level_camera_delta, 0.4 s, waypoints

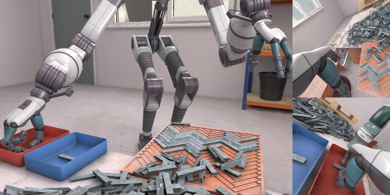R -383 350 743, -4 100 -6, -59 -7 -80, 12, tips 24 35 133, 26 81 135, 8 54 93. L 403 110 853, 0 100 0, -30 0 96, 119, tips 21 14 152, 30 -130 154, 6 -130 154. Camera 357, 0 23 97, 100 0 0

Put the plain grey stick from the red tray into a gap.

R500500500500500500493t500505500i501494500m500500500 L500500500
